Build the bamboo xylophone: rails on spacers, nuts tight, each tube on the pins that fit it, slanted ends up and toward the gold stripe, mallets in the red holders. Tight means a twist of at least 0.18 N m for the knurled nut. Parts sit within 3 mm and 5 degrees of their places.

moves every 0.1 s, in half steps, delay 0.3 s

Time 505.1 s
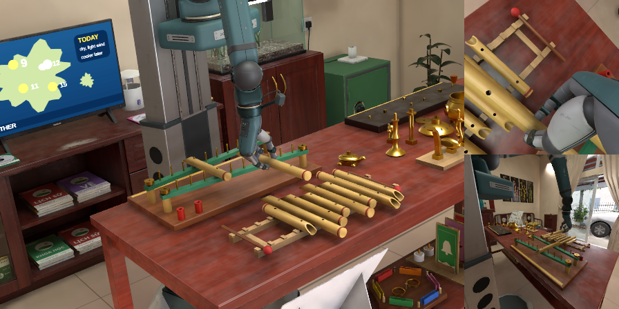C520 R510653650548580536437560451008t516530624i516561625m506545563e491514683

R482500607
R480498605502500500500
R478498605
R474500603
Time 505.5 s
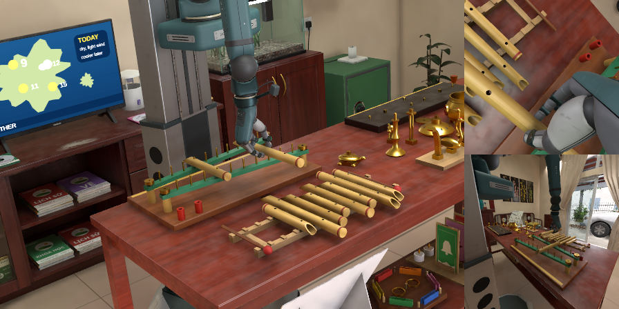C520 R507653672547580537437560450008t516530624i516561625m506545563e492508687

R472502601502502500500
R475502587
R478502571504502500500
R486510543
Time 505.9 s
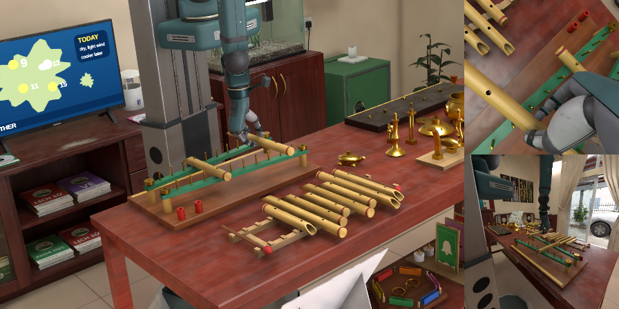C520 R501653693548580537437560451008t516530624i516561625m506545563e493506689

R493516520
R498512506500500500500
hold
hold
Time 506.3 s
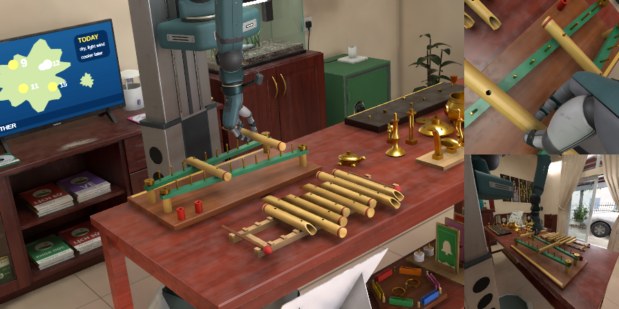C520 R498655703548580538436561453008t516530624i516561625m506545563e494509687

hold
R500504500
R500510502500502500500
R498512502
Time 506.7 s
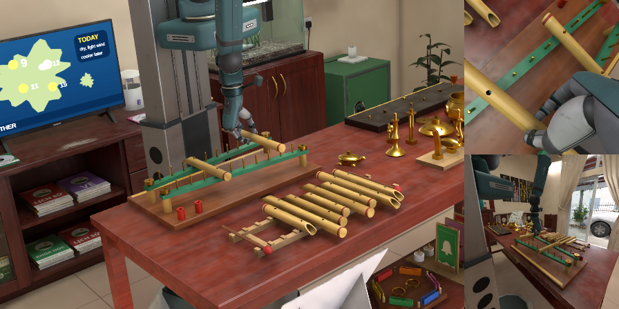C520 R498655703548580537436561452008t516530624i516561625m506545563e494509687

R500512500
R500512500
R500512500
R500514500
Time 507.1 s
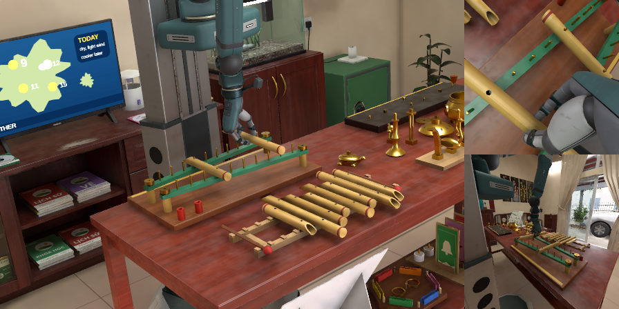C520 R498658704548580537436561453008t516530624i516561625m506545563e494512685

R500518500
R500522500
R500522500498500500500
R500520500
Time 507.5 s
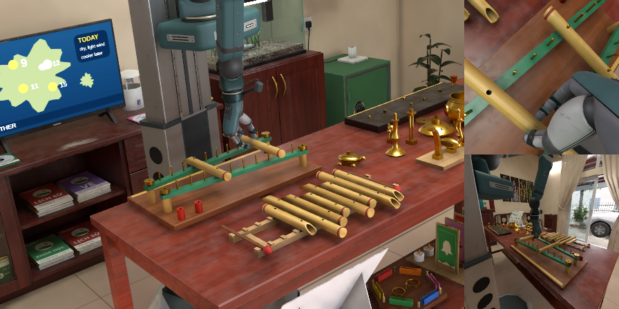C520 R498661704548580537436561453008t516530624i516562625m506545563e495515684

R500518500
R500512500
R500506500
hold
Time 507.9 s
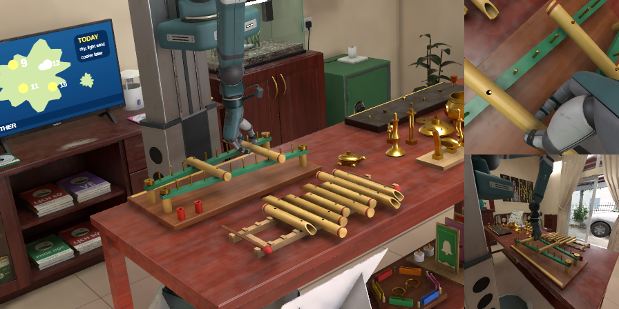C520 R498665704548580536436560453008t516530624i516562625m506545563e495520682

hold
Rt501513496i501487496
Rt500505499i500496499
Rt500499500i500501500
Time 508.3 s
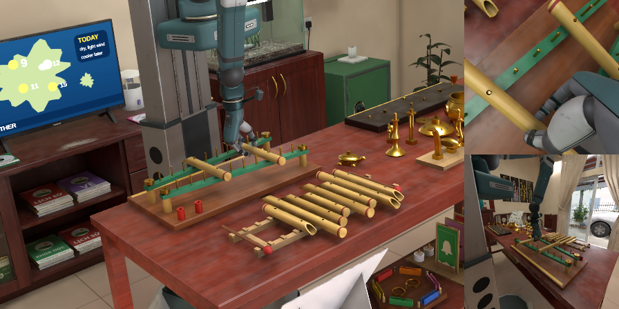C520 R498666703548580536436560453008t516530624i516562625m506545563e495521682

Rt501497500i501503500
Rt501495500i501504500
Rt500493500i500507500m500500502
Rt499496500m500500506
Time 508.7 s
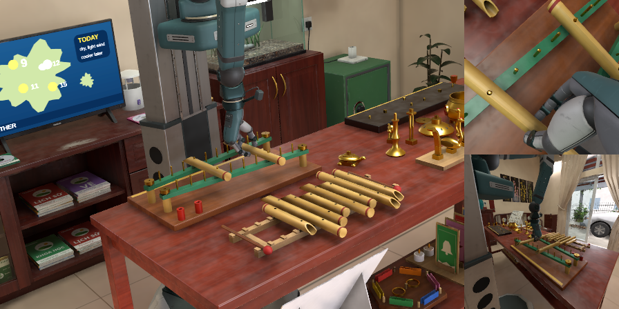C520 R498666704548580536436560453011t516528624i516564626m506545563e495521682

Ri499503500m500501507
Rm500500506
Rm500499505
Rm500500502
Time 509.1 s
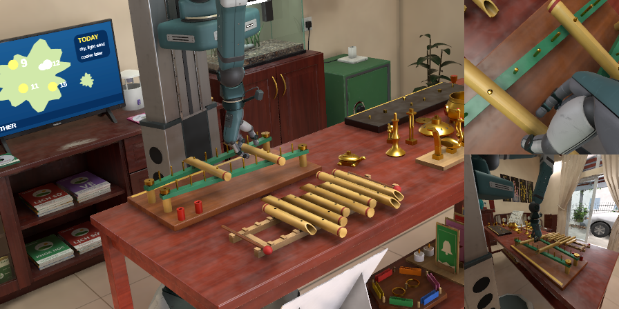C520 R498666704548580536436560453020t515523624i516571626m506545568e495521682

Rm500500502
Rm500500502
R500498500
R500490500
R500478500
R502456498
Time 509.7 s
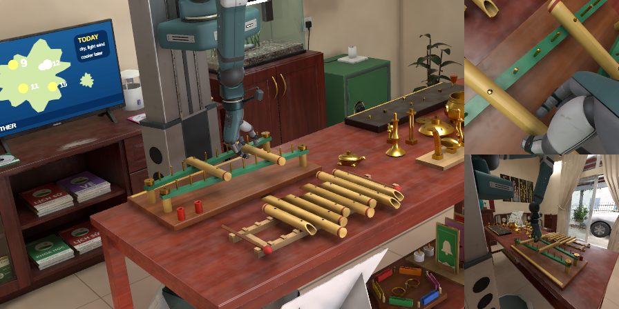C520 R498666704548580536436560453020t515523624i515571626m507544574e495521682

R505442488
R516448457500498500500
R526466425
R534482402
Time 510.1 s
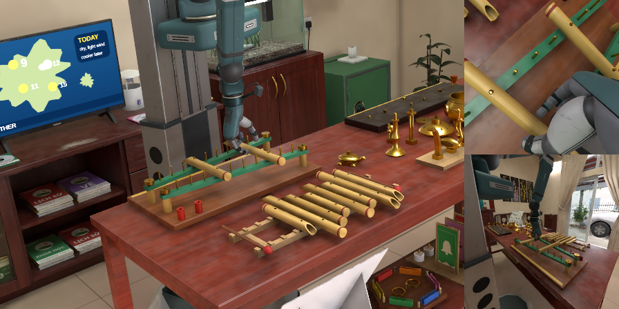C520 R498659703548580536436560453020t515523624i515571626m507544574e494512686

R536494394500498500500
R534500392
R530500392500498500500
R528500391
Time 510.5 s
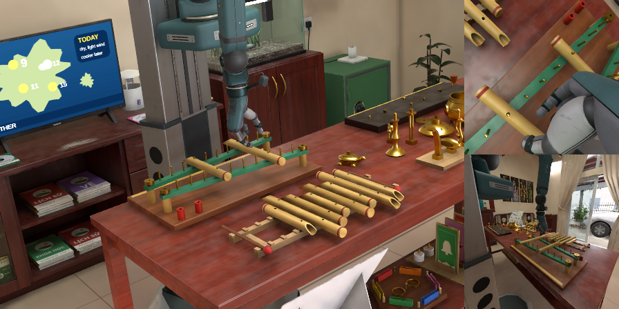C520 R504653688548580537436560452020t515523624i515571626m507544574e494506689

R526500391
R524500393
R522500391
R520500391
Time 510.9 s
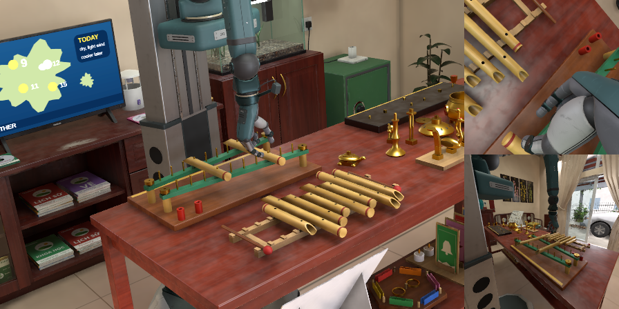C520 R510653665547580538437560451020t515523624i515571626m507544574e493510686

R518500389498502500500
R516500389
R514506393498502500500
R511528402
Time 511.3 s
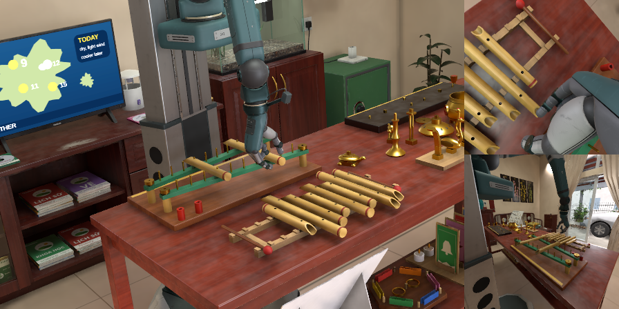C520 R514653646547580538437561452020t515523624i515571626m507544574e493516683

R509550418498502500500
R505566448
R503568476
R500554494
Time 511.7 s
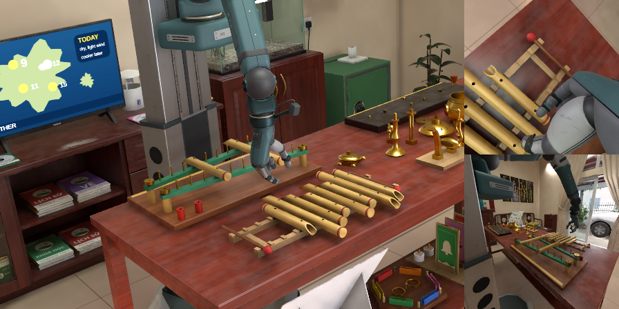C520 R517655624548580537436560452020t515523624i515571626m507544574e493530678

R500534498
R500516500
hold
hold
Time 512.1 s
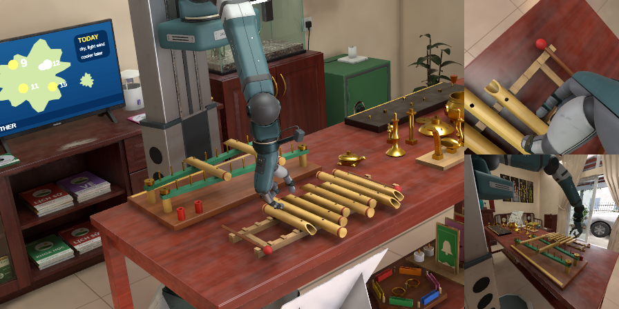C520 R518669617548580537436560452020t515523624i515571626m507544574e492549676

R500500500
R500502500
R500512500
R500522500
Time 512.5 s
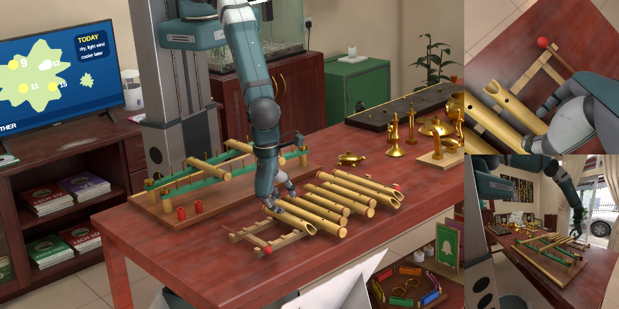C520 R518670617548580536436560452020t515523624i515571626m507544574e492549676

R500536500
R500542500
R500540500
R500530500
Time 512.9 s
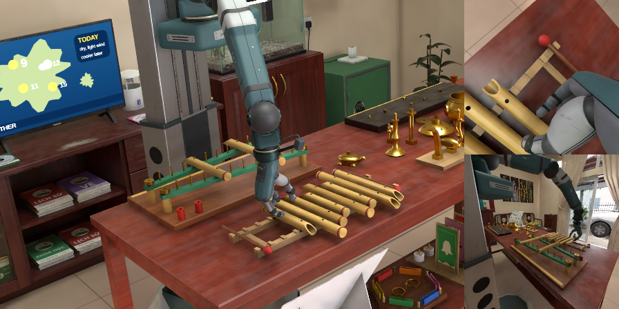C520 R518674616548580536436560452020t515523624i515571626m507544574e492553676

hold
R500504500
hold
Rt500505500i500494500
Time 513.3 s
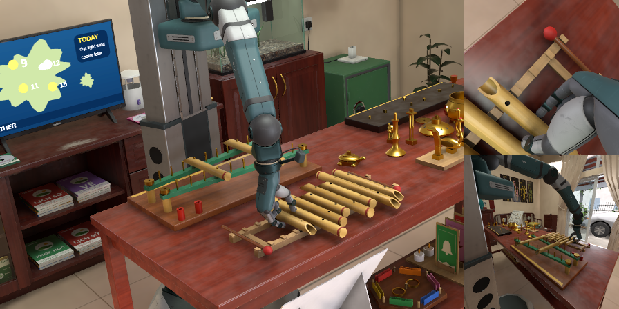C520 R518680617548580537436560452020t515523624i515571626m507544574e492560676

hold
Rt500505500i500494500
Rt500504500i500494500
Rt500504500i501493500
Rt500502499i500495498
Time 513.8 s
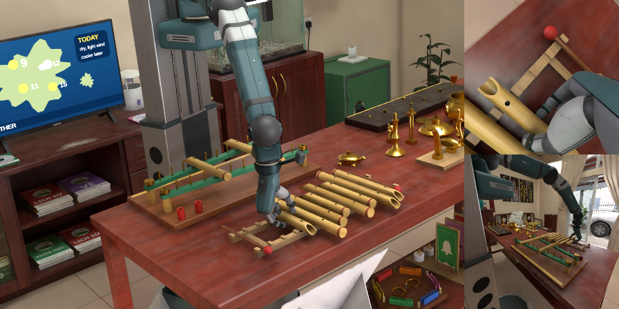C520 R518681617548580536436560452013t515527624i515566626m507544574e492560676

Rt501510497i502490496m500500498
Rt501517495i502485494m500500497
Rt502519494i503484494m500500497
Ri503483494m500500497
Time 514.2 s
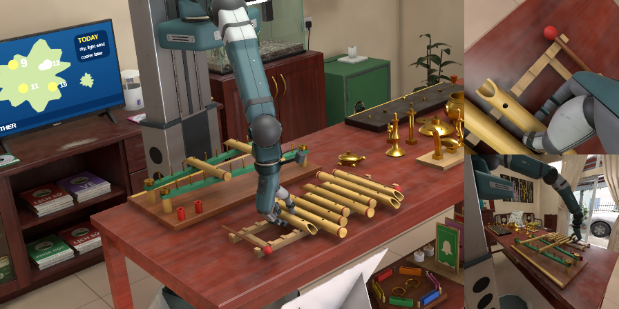C520 R518681617548580536436560452011t515527624i515562626m507544574e492560676

Rm500500497
Rm500500497
Rm500500497
R500498500
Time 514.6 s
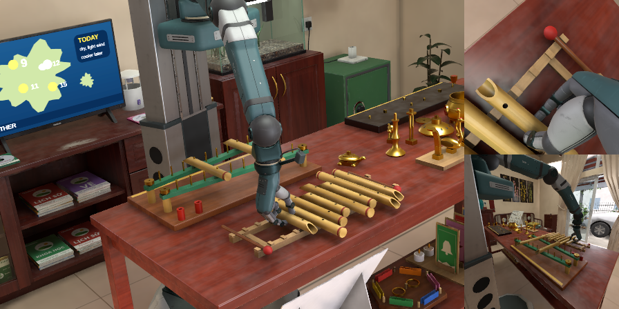C520 R518681617548580536436560452009t515529624i516561625m507544570e492560676

R500490500m500500497
R500476500
R500452500m500500497
R498428500500498500500
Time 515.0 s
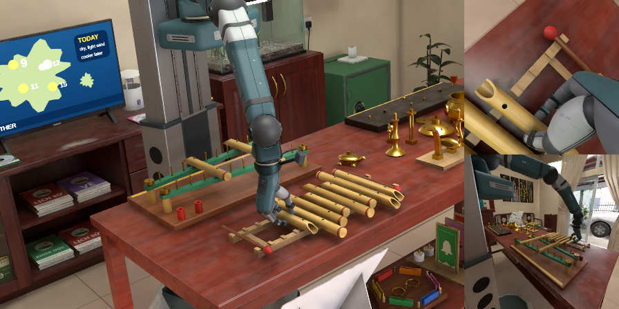C520 R518680617548580536436560452009t515529624i516562625m507544567e492559676

R492406502500492500500
R484398503500484500500m500501498
R467414508500468500500
R451442513502454500500
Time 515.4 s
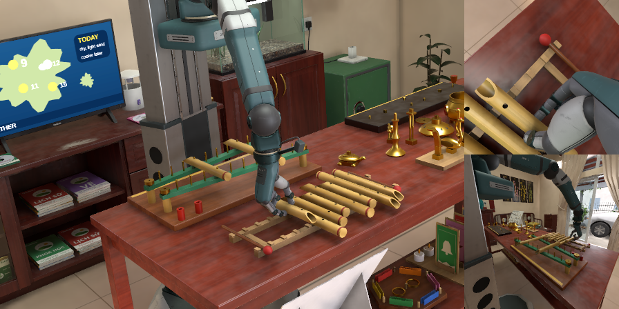C520 R518669617548580536437560451009t515529624i516562625m507544564e492545676

R443470517502444500500
R445488519502442500500
R447498521500440500500
R449502523500440500500
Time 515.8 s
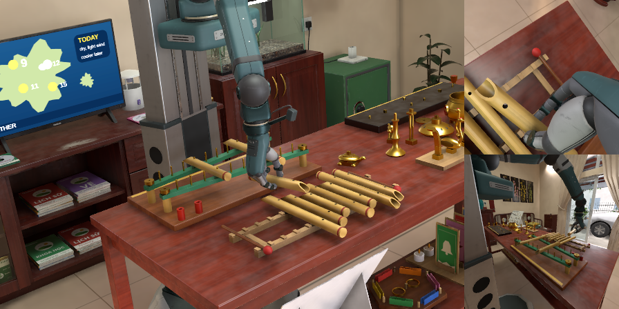C520 R510654619537580547451560437009t515529624i516562625m507545562e487532676

R451500523500440500500
R453500523502442500500
R454500527502442500500
R454500529500442500500
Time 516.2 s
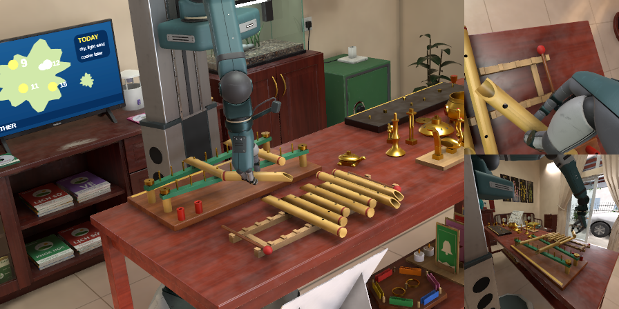C520 R499653623518580557477560423009t515529624i516562625m507545562e484529676

R454500529500442500500
R458500532500442500500
R460500532502440500500
R460498534502440500500
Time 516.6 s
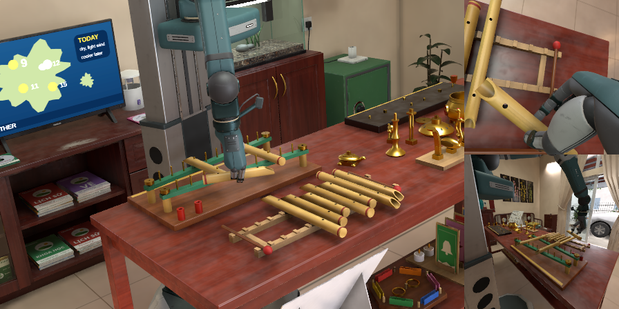C520 R487653629490580559514560421009t515529624i516562625m507545562e479525677

R460500536500442500500
R462500538500442500500
R464498538500442500500
R464500538502440500500
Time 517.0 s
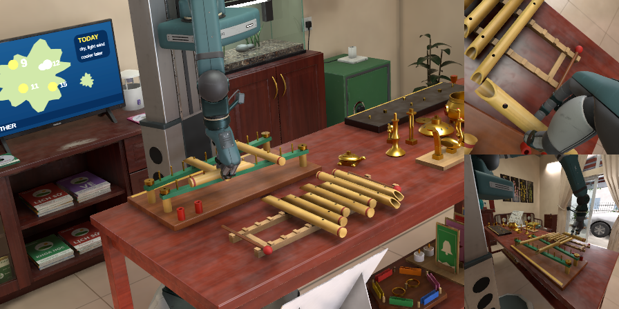C520 R479653635469580552541560432009t515529624i516562625m507545562e476522677

R464500538502442500500t503518494
R464500540500442500500
R466498542500442500500
R467498544500440500500
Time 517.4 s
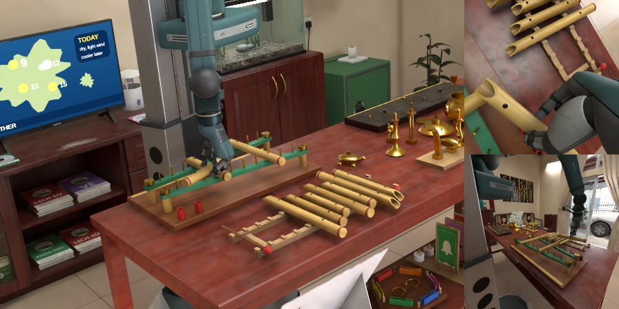C520 R469653643449580532568560458009t515529624i516562625m507545562e473517679

R467500544502442500500
R465500544502442500500
R467500544500442500500
R467500546500442500500
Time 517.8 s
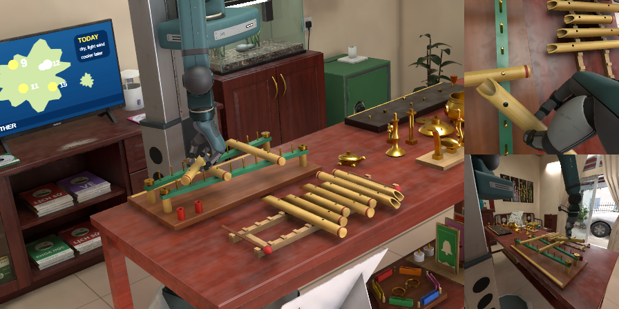C520 R462653651440580508579560489009t516530624i516562625m507545562e469512681

R469500548500442500500
R469500546500442500500
R474500541500448500500
R478502535502458500500
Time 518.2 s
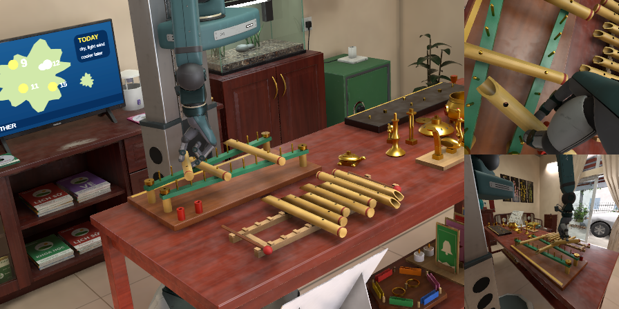C520 R455653659442580483577560522009t516530624i516562625m507545562e465509683

R487510523502474500500
R493518512500488500500
hold
R500506500
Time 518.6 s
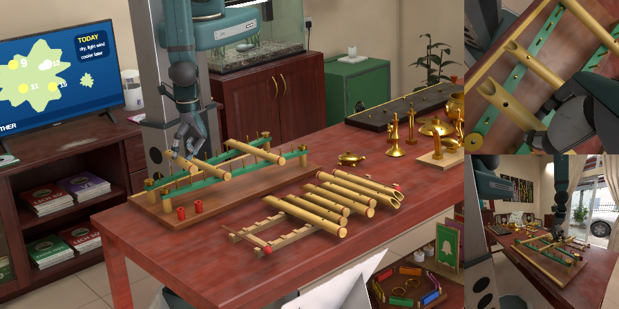C520 R450654666451580465565560547009t516530624i516562625m507545562e461508684

hold
hold
R504502500500498500500
R506506500500496500500
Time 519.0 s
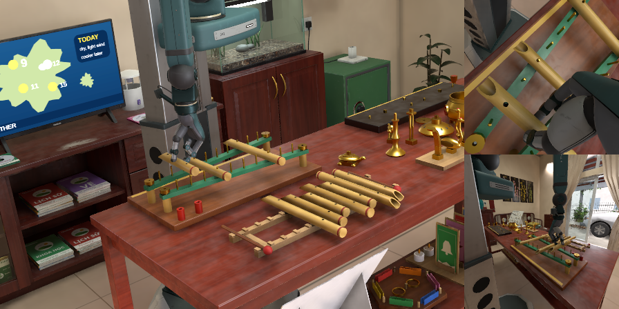C520 R450656667452580464563560549009t516530624i516562625m507545562e461510683

R506510500
R502512500
R500512500
R500512500
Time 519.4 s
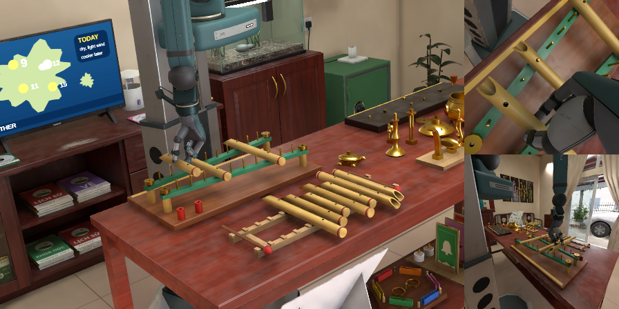C520 R450657667453580463563560550009t516530624i516562625m507545562e461510683

R500516500
R500518500
R500520500
R500520500
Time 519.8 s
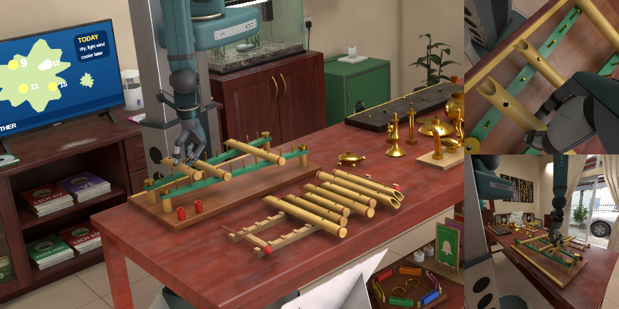C520 R451660667453580463563560550009t516530624i516562625m507545562e461513681

R500522502
R500520500
R500512500
hold
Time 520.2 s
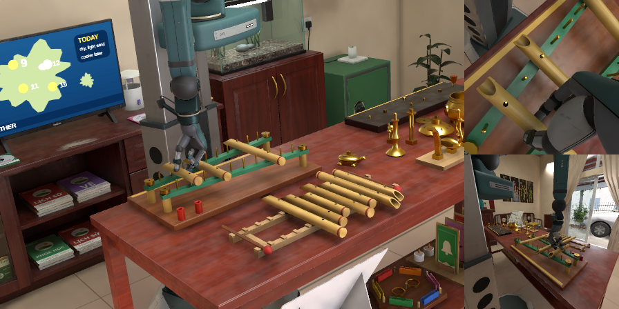C520 R451664667453580463563560550009t517530624i516562625m507545562e461517680

hold
R500500500
Rt501513497i501487496
Rt500504499i500496499
Rt500499500i500501500
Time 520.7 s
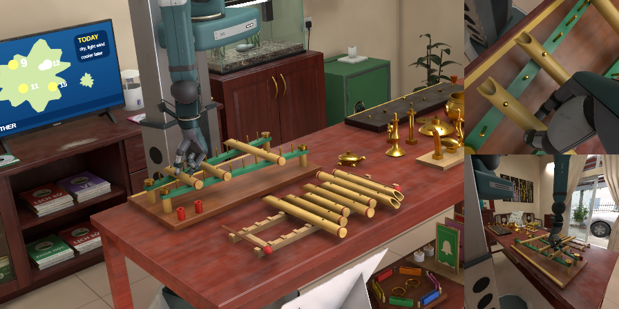C520 R451666667453580463563560550009t517530624i516562625m507545562e461519679

Rt500497500i501503500
Rt500495500i500504500
Rt500494500i500507500m500499505
Rt499497500i499505500m500498507
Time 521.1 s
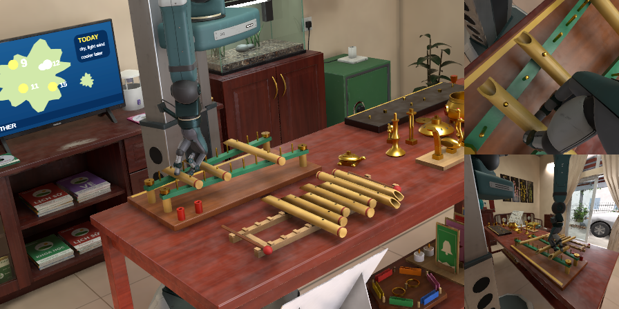C520 R451666667453580463563560550011t516528624i516564626m507545562e461519679

Rm500499508
Rm499500506
Rm499500505
Rm500500502
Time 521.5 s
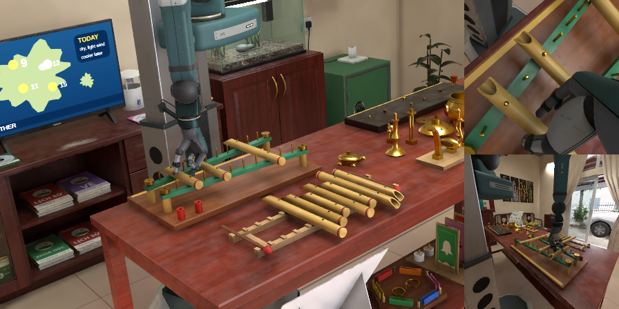C520 R451666667453580463563560550019t516523624i516570626m507544566e461519679

Rm500500502
hold
R500498500
R500490500
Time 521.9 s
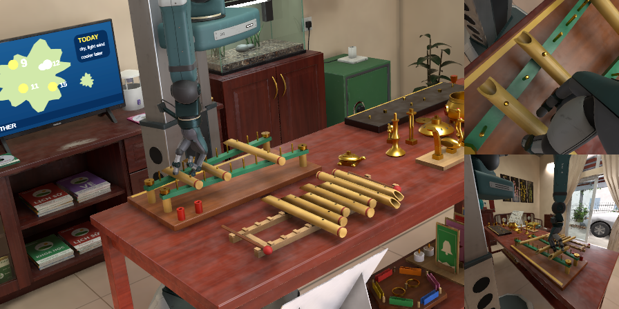C520 R451666667453580463563560550019t515523624i515571626m506543573e461519679

R500476500
R504452496
R513436489
R542446470
R573468448
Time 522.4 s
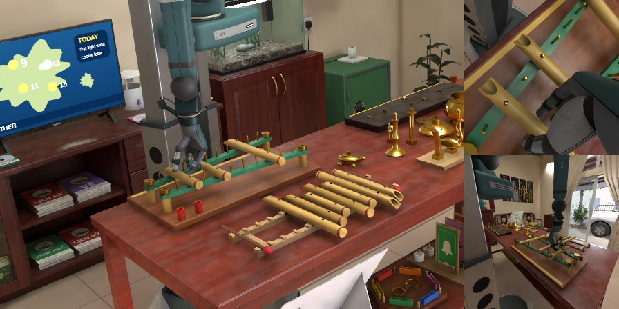C520 R451661667453580463563560550019t515523624i515571626m506543574e461514681

R594488439
R601498444
R605500450
R609500454
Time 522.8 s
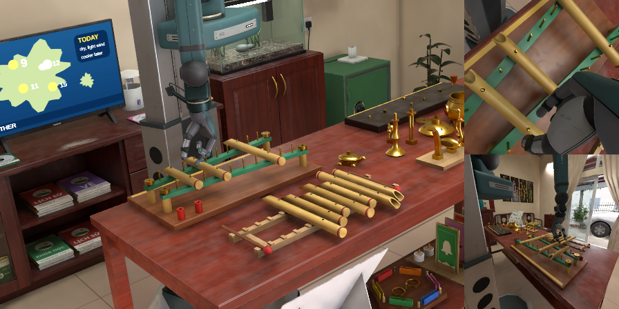C520 R461653660453580463563560550019t515523624i515571626m506543574e468508683

R610500462
R612500468
R614500474
R613500482
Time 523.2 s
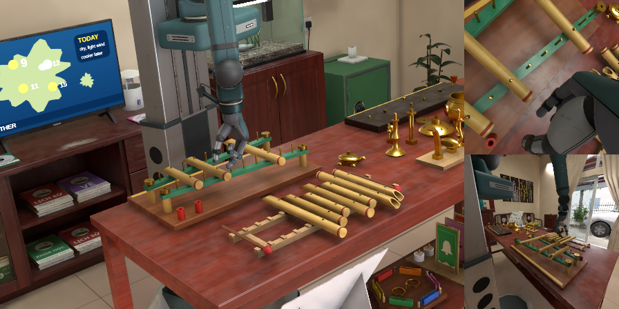C520 R486653649453580463563560550019t515523624i515571626m506543574e487512683

R615500488
R616500495
R618502501498502500500
R616500505
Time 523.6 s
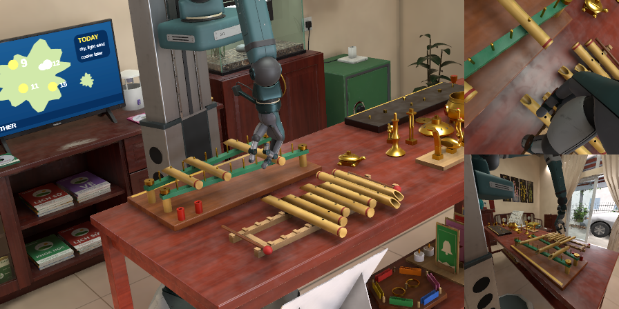C520 R510653645453580463563560550019t515523624i515571626m506543574e502516686

R613500512
R615500518
R615500524500500500500
R613500528
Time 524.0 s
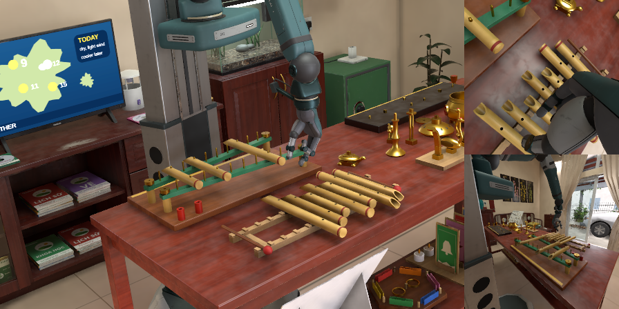C520 R534653646452580463563560549019t515523624i515571626m506543574e515522691

R610500534
R606506538
R600524540
R588546539500502500500
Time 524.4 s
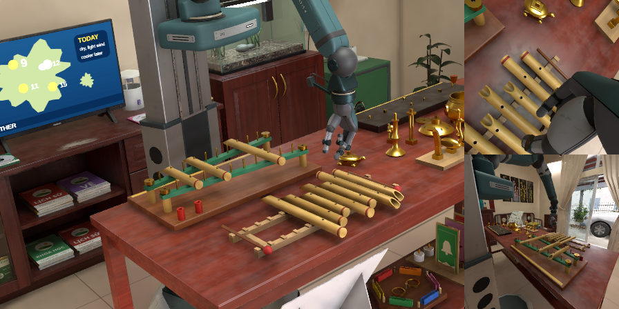C520 R557653652452580463563560549019t515523624i515571626m506543574e526528697

R557564527
R527572514
R506558502498500498500
R500538500
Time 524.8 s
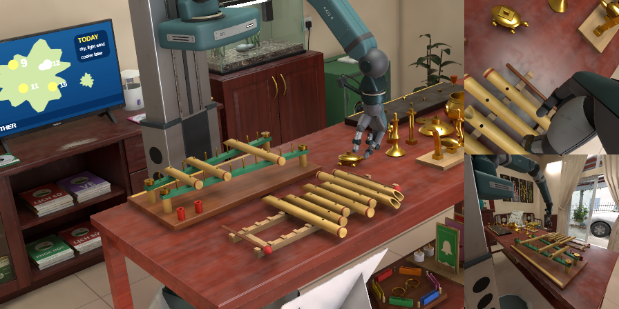C520 R575661660451580464563560548019t515523624i515571626m506543574e535541703

R498518500
hold
hold
hold
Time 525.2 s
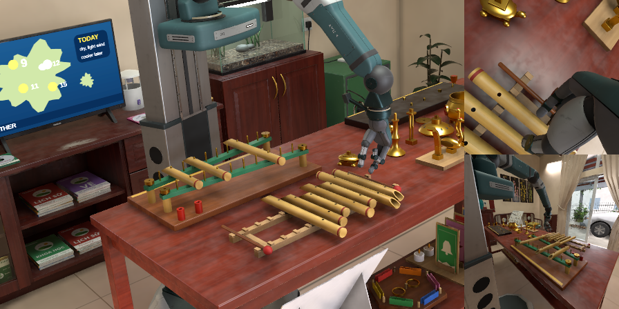C520 R576670660452580464564560548019t515523624i515571626m506543574e536550703

R500510498
R500522498
R500536498
R500542498
R500540500
